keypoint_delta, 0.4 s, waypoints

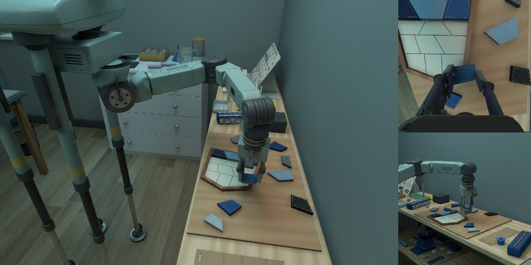R 165 536 613, 6 99 15, 95 -1 -32, 44. Base. Camera 608, 0 53 85, 100 0 0

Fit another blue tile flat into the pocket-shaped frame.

R461505556477499452461501545 B500500500
